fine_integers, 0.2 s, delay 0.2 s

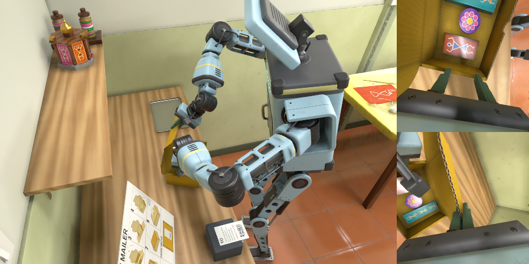R 498 55 241, 67 -4 -74, 74 -5 67, 2. L 431 197 86, -1 -9 -100, -100 5 0, 55. Base. Camera 297 1009 1095, 7 -74 -67, -100 -9 0
49793,5503,24146,18366,17300,6746,229,43076,19683,8610,21169,-22250,995,5512,0,0,0

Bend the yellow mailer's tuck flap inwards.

49594,5335,22886,15158,14381,9636,0,42999,19779,7909,21200,-22270,924,5523,-1,-6,0
